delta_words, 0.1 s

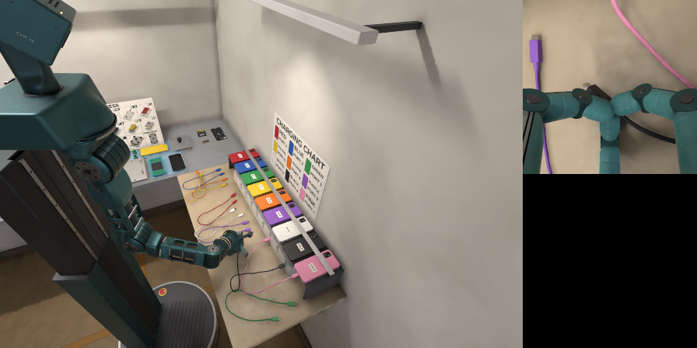R -57 997 625, 34 87 36, -20 44 -88, 0, tips 0 -5 132, 9 5 137, -8 5 138. Base. Camera 1016, 2 67 75, 100 -3 0

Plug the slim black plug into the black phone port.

R right 2 up 1 away 23 tipnear 1 tipright 5 open 4t500508494i479488480m521488480 B500500500
